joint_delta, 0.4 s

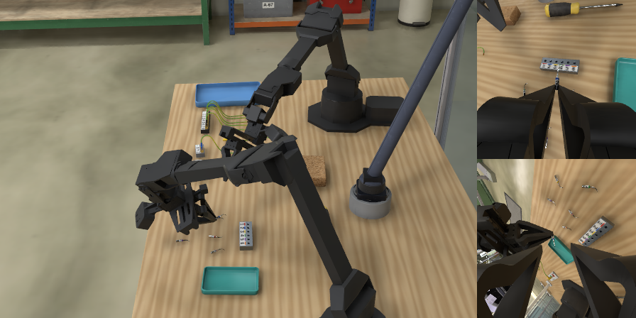R joints 67 30 73 -6 33 -61, 322 108 140, 32 61 -73, -63 -44 -64, 36. L joints 28 28 87 35 87 30, 366 179 80, -53 -37 -76, -28 93 -25, 4. Camera 152 1266 930, 11 -84 -53, -99 -12 -3

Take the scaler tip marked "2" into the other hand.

R512535466507493483500 L500525489569534550496
